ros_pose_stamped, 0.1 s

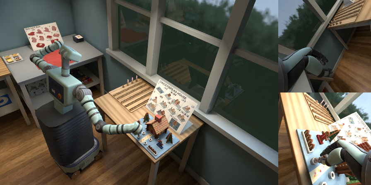R 199 -722 68, 3 -3 -100, 93 37 2, 5, tips 13 31 105, 17 49 106, 5 48 106. L 336 328 220, 0 0 -100, -88 48 0, 22, tips 12 -22 105, 18 -57 105, 4 -57 105. Base. Camera -578 -1328 1297, 60 49 -64, 66 -75 5
right_pose: {position: {x: 0.1991, y: -0.7224, z: 0.0683}, orientation: {x: 0.563, y: 0.826, z: -0.004, w: 0.023}}
right_gripper: {position: 0.0049}
right_thumb: {thumb_x: 0.0134, thumb_y: 0.0311, thumb_z: 0.1050}
right_index: {index_x: 0.0173, index_y: 0.0491, index_z: 0.1059}
right_middle: {middle_x: 0.0046, middle_y: 0.0481, middle_z: 0.1063}
left_pose: {position: {x: 0.3364, y: 0.3285, z: 0.2201}, orientation: {x: 0.511, y: -0.860, z: -0.002, w: 0.001}}
left_gripper: {position: 0.0217}
left_thumb: {thumb_x: 0.0125, thumb_y: -0.0223, thumb_z: 0.1045}
left_index: {index_x: 0.0176, index_y: -0.0566, index_z: 0.1052}
left_middle: {middle_x: 0.0035, middle_y: -0.0566, middle_z: 0.1052}
base: {forward: 0.0000, left: 0.0000, turn_left: 0.000}

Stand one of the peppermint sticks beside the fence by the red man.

right_pose: {position: {x: 0.1987, y: -0.7226, z: 0.0643}, orientation: {x: 0.563, y: 0.826, z: -0.004, w: 0.023}}
right_gripper: {position: 0.0000}
right_thumb: {thumb_x: 0.0135, thumb_y: 0.0410, thumb_z: 0.1020}
right_index: {index_x: 0.0169, index_y: 0.0446, index_z: 0.1045}
right_middle: {middle_x: 0.0047, middle_y: 0.0438, middle_z: 0.1045}
left_pose: {position: {x: 0.3363, y: 0.3285, z: 0.2199}, orientation: {x: 0.511, y: -0.860, z: -0.002, w: 0.001}}
left_gripper: {position: 0.0216}
left_thumb: {thumb_x: 0.0127, thumb_y: -0.0224, thumb_z: 0.1042}
left_index: {index_x: 0.0176, index_y: -0.0573, index_z: 0.1054}
left_middle: {middle_x: 0.0035, middle_y: -0.0569, middle_z: 0.1048}
base: {forward: 0.0000, left: 0.0001, turn_left: 0.000}
